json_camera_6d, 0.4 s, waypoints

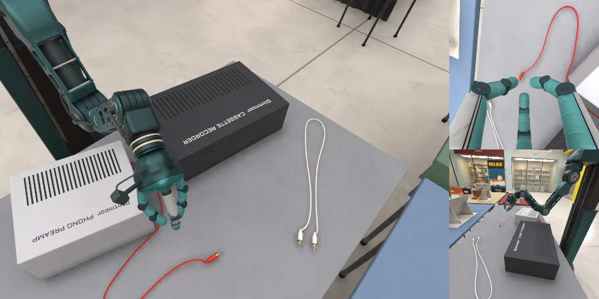R -111 144 612, 16 87 46, -45 -35 82, 24, tips 0 -21 153, 17 10 153, -17 10 153. Base. Camera 1563, 6 -61 -79
{"arm": {"position": [-0.111, 0.144, 0.612], "rotation": [-0.876, 0.339, -0.342, -0.454, -0.347, 0.821], "gripper": 0.024, "thumb": [0.000, -0.021, 0.153], "index": [0.017, 0.010, 0.153], "middle": [-0.017, 0.010, 0.153]}, "base": [0.000, 0.000, 0.000]}

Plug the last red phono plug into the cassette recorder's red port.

{"arm": {"position": [-0.113, 0.142, 0.612], "rotation": [-0.876, 0.340, -0.341, -0.453, -0.344, 0.822], "gripper": 0.024, "thumb": [0.000, -0.021, 0.153], "index": [0.018, 0.010, 0.153], "middle": [-0.017, 0.010, 0.153]}, "base": [0.043, 0.000, -0.005]}
